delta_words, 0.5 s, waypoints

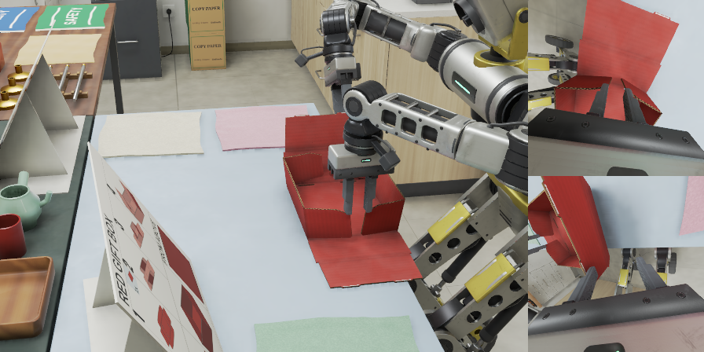R 177 622 1439, 8 87 -48, -14 49 86, 69. L 171 659 1102, 0 100 0, -98 0 -21, 28. Base. Camera 739, 0 48 88, 100 1 0

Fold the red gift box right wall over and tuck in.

R down 1 near 2 tipaway 0 L down 7 tipaway 0 close 3
